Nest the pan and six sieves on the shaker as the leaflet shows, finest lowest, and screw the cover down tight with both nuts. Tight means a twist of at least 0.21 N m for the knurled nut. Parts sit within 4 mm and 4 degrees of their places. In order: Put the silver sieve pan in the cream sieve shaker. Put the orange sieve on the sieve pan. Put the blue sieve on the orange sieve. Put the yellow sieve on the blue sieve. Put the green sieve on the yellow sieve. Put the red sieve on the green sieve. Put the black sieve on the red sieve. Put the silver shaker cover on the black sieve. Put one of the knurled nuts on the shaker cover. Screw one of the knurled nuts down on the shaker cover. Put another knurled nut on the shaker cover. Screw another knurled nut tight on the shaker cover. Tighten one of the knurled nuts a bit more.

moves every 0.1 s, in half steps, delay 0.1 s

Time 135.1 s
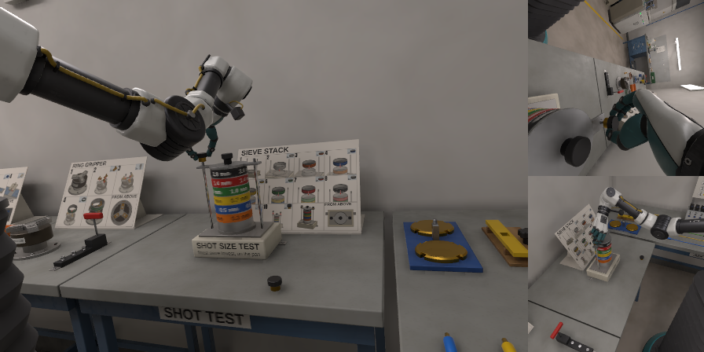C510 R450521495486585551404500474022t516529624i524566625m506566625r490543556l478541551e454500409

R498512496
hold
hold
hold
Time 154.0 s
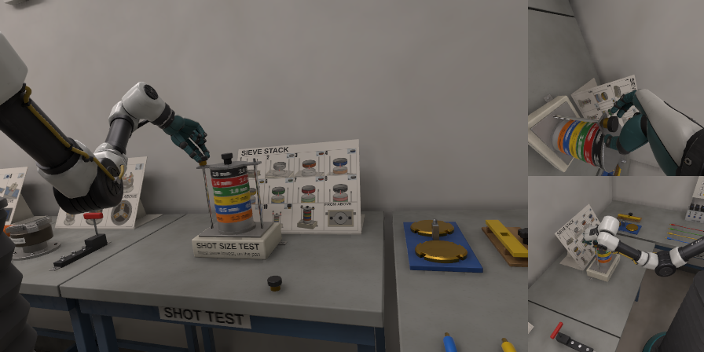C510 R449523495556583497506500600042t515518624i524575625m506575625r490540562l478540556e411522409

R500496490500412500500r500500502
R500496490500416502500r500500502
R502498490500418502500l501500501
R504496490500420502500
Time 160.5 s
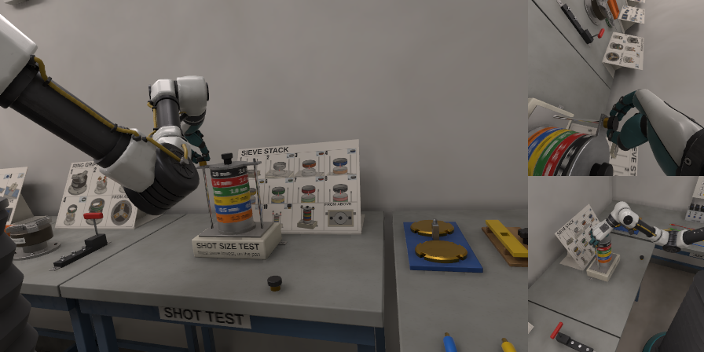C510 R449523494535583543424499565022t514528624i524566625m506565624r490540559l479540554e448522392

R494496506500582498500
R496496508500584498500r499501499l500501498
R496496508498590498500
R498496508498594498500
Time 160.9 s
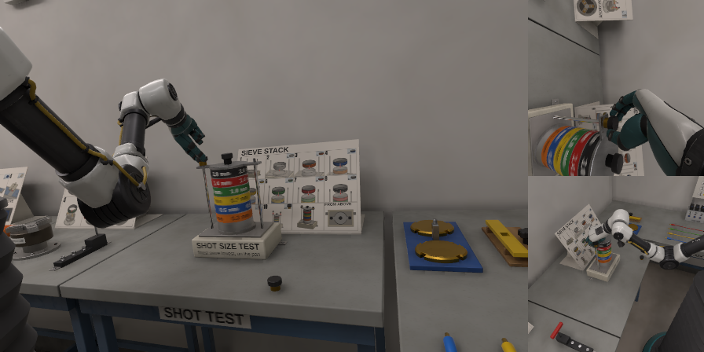C510 R449523495553583516472499596022t514528624i524566625m506565624r490541557l478541552e424527401

R498496510498594498500r500502499
R500496508498592498500
R502496508500588498500
R502496506500582496500
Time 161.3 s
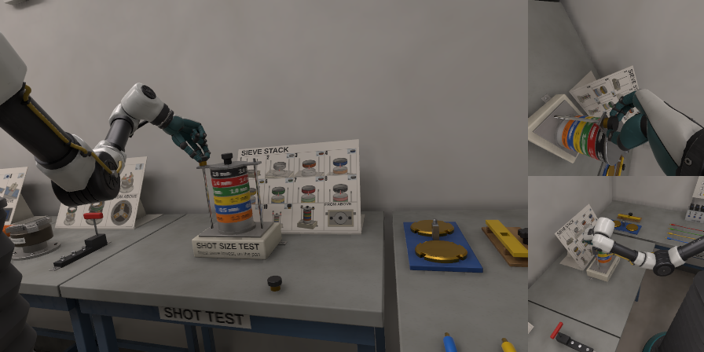C510 R449523495551584479537500593022t514528624i524566625m506565624r490543556l478542551e409518413

R502496504500572498500t503524492i498489497m500491497
R502496502500544498500t501509498i499496499m500497499
R498496500498512498500t500499500i500501500m500501500
R496496496498476500500t501498500i500503500m500503500
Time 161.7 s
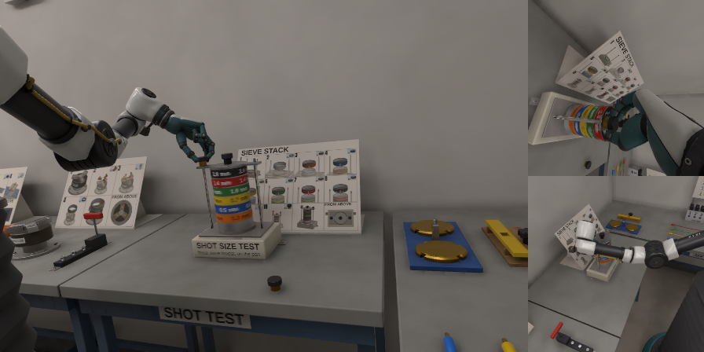C510 R449523496536583458576500565023t514527624i524565625m506565624r490543556l478542551e406503423

R494496492500448500500t501496500i500505500m500505500
R492496490500426500500t501493499i500508500m500508500r500499502l500499501
R495496488500416500500t501493500i500506501r500498506l501498505
R497494488500410500500t501497500r500499504l500499504
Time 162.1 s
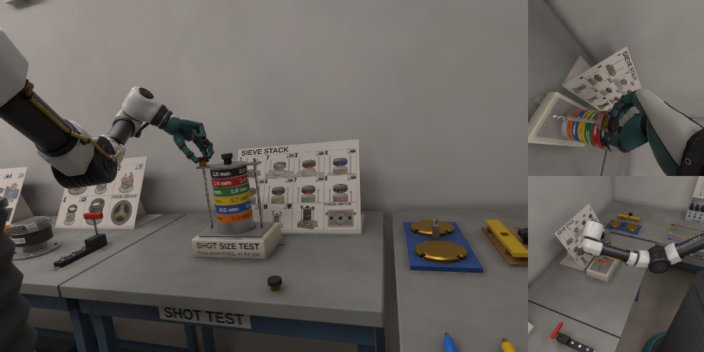C510 R449524496548583471552500586034t514522624i524571625m506571625r490543556l478541551e407514416

R497494488502408500500r500497504l501499506
R499496488502408500500m500500501r500498504
R500496490500412500500l501499504
R500496490500414502500t500501500r500500502l500500502
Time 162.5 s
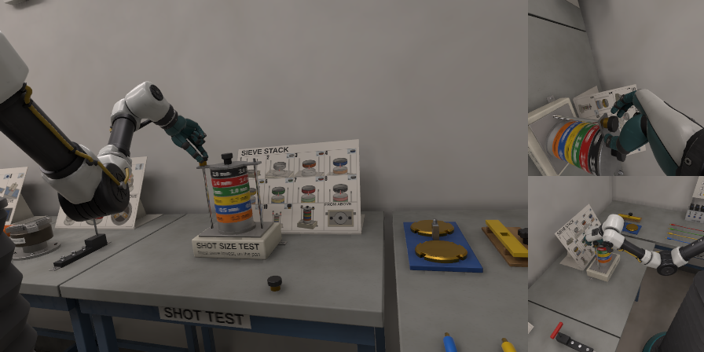C510 R449524495556583507489500599041t515518624i524574626m506574625r490540563l479539557e418526404

R500496490500418502500r500500502
R502496490500418502500
R504496492498418502500r500501501
R506496492498420502500
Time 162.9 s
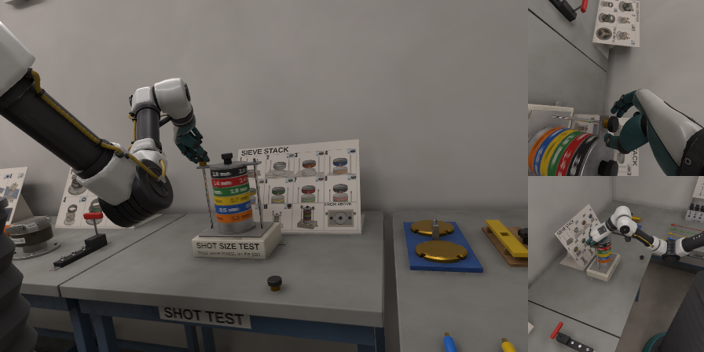C510 R449524494543582537434500575040t515519624i524574626m506574626r490539565l479539559e441525394

R508496494498416502500
R510496496498412504500
R510494498498410504500t500505501i500493500m500494500
R510494498500418504500t500511501i500487500m500488500
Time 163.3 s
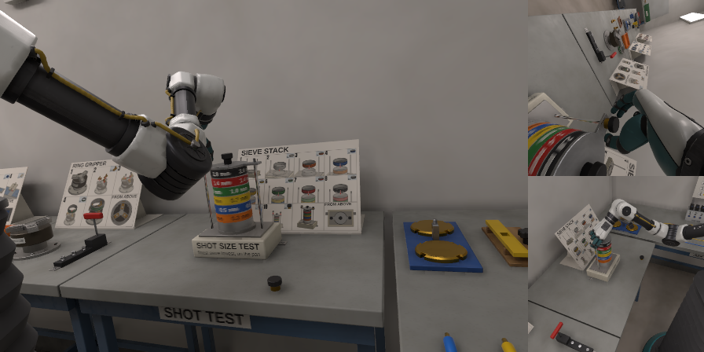C510 R450524494514583554403501524040t515519624i524574626m506574626r490540566l479539560e458513393

R506494500500430502500t500512500i500493500
R502494498500458502500t500506499
Rt500506498i499493498m500496498
Rt500518494i498487496m499491495r500500498l500500498
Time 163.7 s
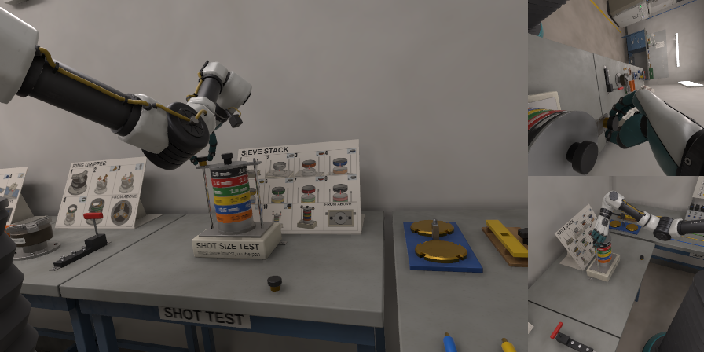C510 R450524494486583554403500476025t516526625i524567626m506566627r490540566l479539560e455503405

Rt501528489i497483494m499487493r500500497l501500497
Rt502531488i497482494m499485493r500500497
R498492496500496500500r500500497l501501497
R498492496500498500500r500500497
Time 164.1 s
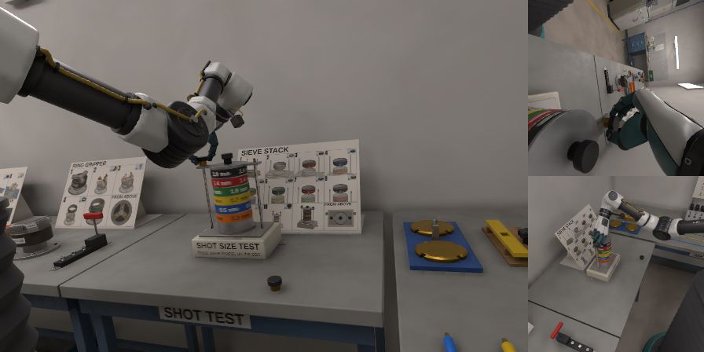C510 R450524494486583554403499476022t516528624i524566626m505565625r490540563l479539557e455503405

R496494496500524498500r500500497l500500498
R492494496500554498500t502529489r500500497l500500498
R490494496500576500500
R488494497500588500500t502527490m500486494r500501497l500501498
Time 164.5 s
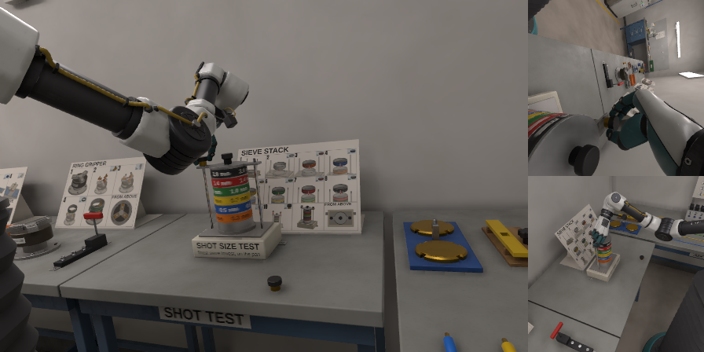C510 R450524494496583555400501492021t515528624i524565626m505565625r490540560l479540554e457507400

R486494499502590500500
R488494501504586500500i497484495l500501498
R488494503502584500500t503526491m501487495r499501499
R490492504502582500500i497485495l500501499
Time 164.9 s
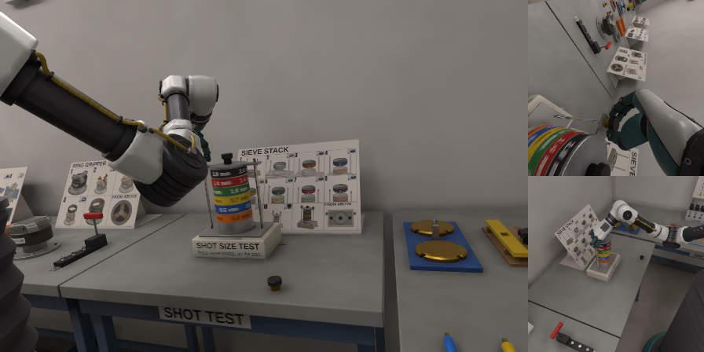C510 R450524494528583548414500551022t515528624i524565626m505565625r490541557l478541552e453519391

R492494506500582500500r500502499
R494494506500582498500t503526491m499488495
R494494506500584498500t503525491i498486495
R496494508500588498500t503525492
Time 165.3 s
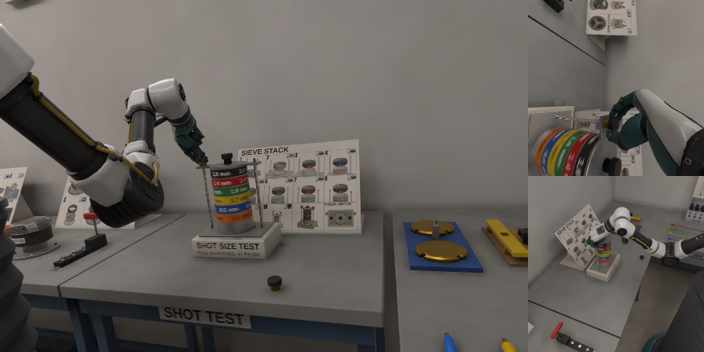C510 R449524495549584524457499590022t515527624i524565626m507565625r490543556l478542551e430527398

R498494508498592498500
R498494508498594498500t503526491
R500494508500594496500
R500494508500590496500
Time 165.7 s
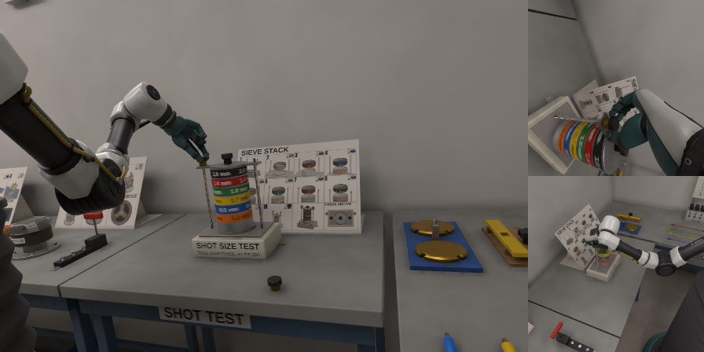C510 R449524495553584489520501598022t514527624i525564625m506564625r490543556l478542551e411521410

R502494506500582498500
R502492504500572498500t503524492i497489496m500490496
R500492502500546498500t502510498i499495499m500496499
R498492500500514498500t500499500i500501500m500501500
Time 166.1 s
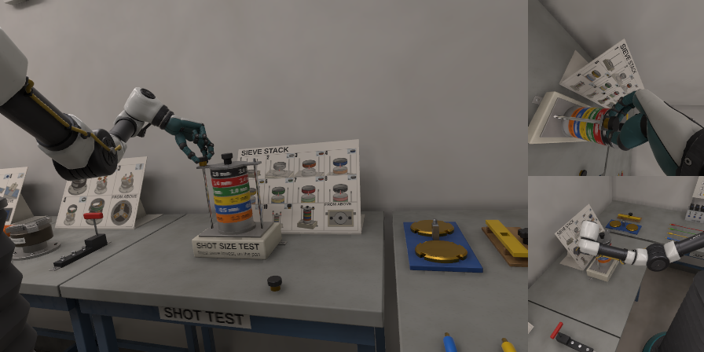C510 R449524496539583461571500570022t514527624i525564625m506564625r490543556l478542551e406506422

R496492496500478500500t500498500i501503500m500503500
R492494492500450500500t500497500i500505500m500505500
R492496490500428500500t501493499i500510500m500509500r500499504l500499503
R493498488500418500500t501494499i499508500m500507500
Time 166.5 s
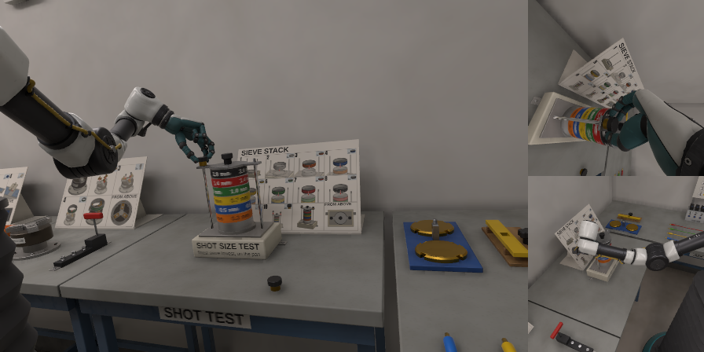C510 R449523496543583465564500577029t514523625i525567625m506567625r490543556l478542551e406509420

R497496488500412500500t501497500r500498507l501498506
R497496488500410500500i499501500l500499503
R499496488500408500500t500501500r499501503l500500503
R500496490500408500500t500501500r500500502l500500502
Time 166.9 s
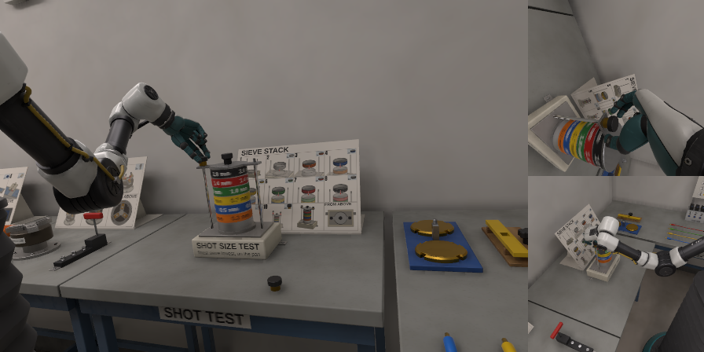C510 R449524495555583496507500600041t515518624i524575625m506574625r490541563l478540556e413524407

R500496490500414500500r500500502
R500496490500418502500
R502496490500420502500r500499501l500500501
R504496492500420502500r500499501
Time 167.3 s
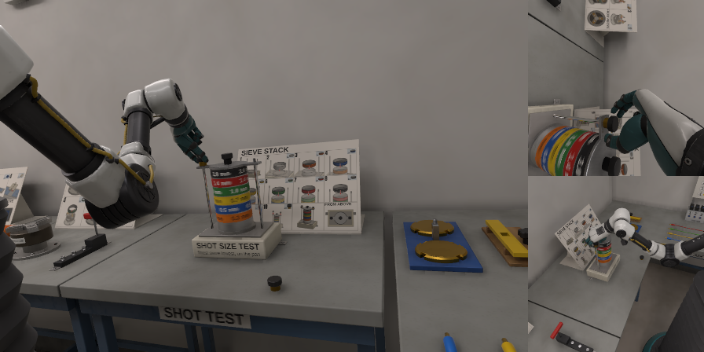C510 R449524495548582530447500585040t515519624i524575625m506574625r490541565l478540558e434527397

R506496492498420502500l501499501
R508498492498416504500
R510496494498412504500
R510496496498410502500t500505500i500495500m500496500
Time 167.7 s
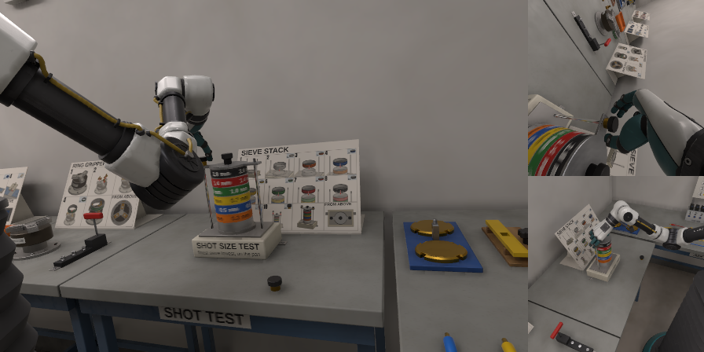C510 R449524494524583551409501541040t515519624i524575625m506574625r490540566l479539559e456517391

R508494500500416502500t500512500i500488500m500489500
R506494500500428502500t500512500i500488500m500489500
R502494498500452502500t500506498i499497499m500497499
Rt501515495i498493497m500496497r500500498l500500498
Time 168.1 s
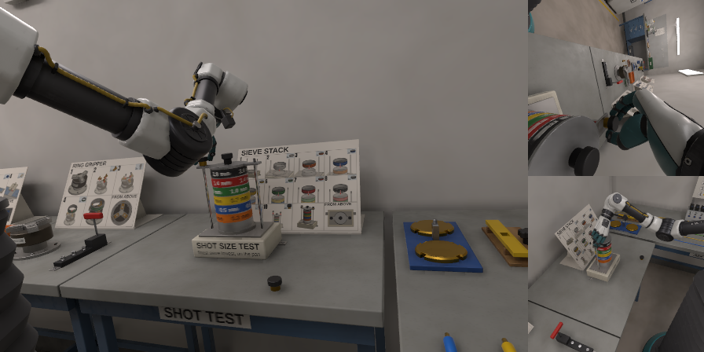C510 R450524494490583555402500483025t515527625i524567626m506566626r490540566l479539559e456505403

R498496496498518500500t502527490i498488495m500490495r500500497
R494496496498550500500t502528489i498486495m500489495r500500497l501500497
R490496496500576498500t503528489i498484495m500487495r500500497
R488496497500588498500t503528490r500500497l501501497
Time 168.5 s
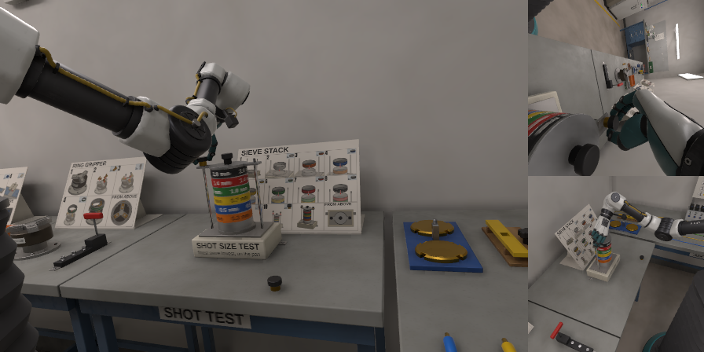C510 R450524495495583555400500490023t515529624i524567625m506566624r490540563l479539557e457507401

R486496499502592500500r500500497
R486494501502588502500r500500497l500500498
R488494503502582500500t504528489i498485496r500500497l500500498
R490494504500580500500
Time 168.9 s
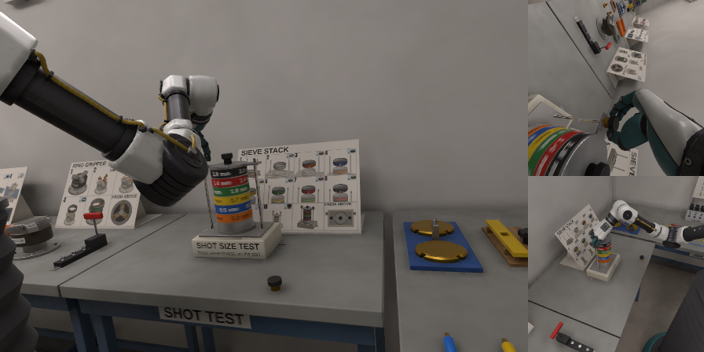C510 R450524494528583548414500551022t514528624i524566625m506566624r491540560l479540554e453519391

R492494506500582498500
R492496506500584498500t505529489r499501499l500501499
R494496506500584498500
R496496508500588498500
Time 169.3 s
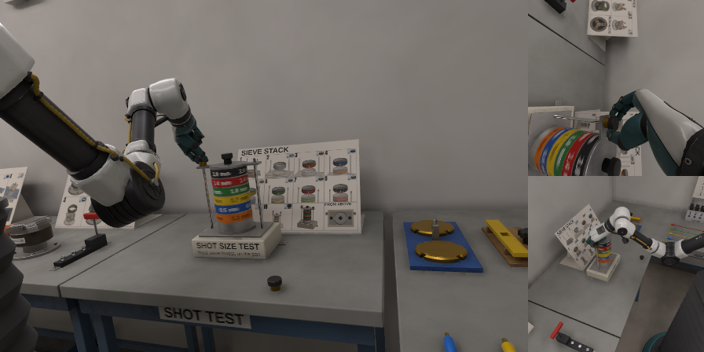C510 R449524495549583525456500590022t514528624i525566625m507565624r490540558l479540552e431527398

R496496508500592498500r500501499l500501499
R498496510500594498500
R500496510498592498500
R500496508498592498500t505529489m499489496r500502499
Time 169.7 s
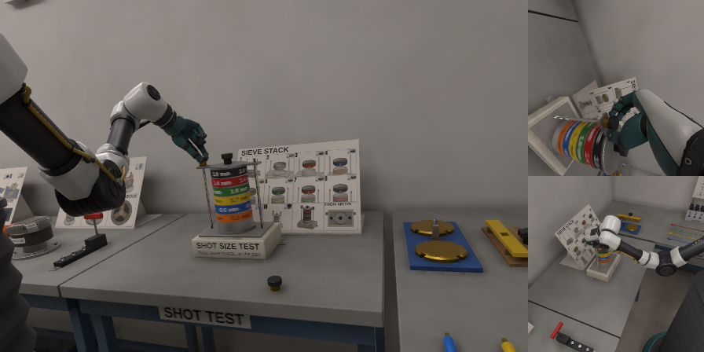C510 R449524495554584490518500598022t514528624i525566625m507565624r490541557l478542551e411522409

R502496508500584496500
R502496506500574496500
R502494502500550498500
R500494500500522498500t506530488
